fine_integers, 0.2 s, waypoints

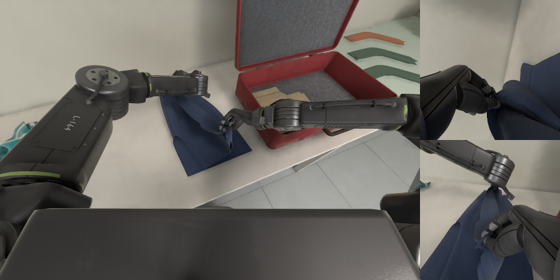R 406 -49 892, -25 61 -75, 93 38 0, 0, tips 12 40 101, 19 48 105, 5 49 106, -10 39 101, -23 42 92. L 683 150 843, 18 64 -75, -96 -6 -28, 0, tips 15 -35 105, 18 -47 107, 4 -45 106, -10 -39 103, -24 -40 92. Base. Head 0 60. Camera 121 -1 1317, 50 0 -87, 0 -100 0
40568,-4942,89236,-13916,-20645,-5221,0,1198,4036,10059,1927,4836,10546,544,4917,10640,-1014,3917,10139,-2281,4216,9202,68326,15020,84327,-18705,15832,3898,0,1465,-3455,10514,1845,-4697,10657,433,-4481,10585,-1045,-3866,10261,-2359,-4031,9186,0,0,0,15,10484

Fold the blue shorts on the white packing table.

39461,-2171,92218,-13395,-20396,-5651,0,1815,6721,8242,1660,2532,9349,424,3450,9883,-920,3598,9921,-2267,4211,9200,67581,16798,85826,-19083,15713,4217,0,1952,-7618,7673,1573,-2090,9331,417,-3235,9901,-1039,-3930,10247,-2352,-4027,9186,4,-6,1,4,10479
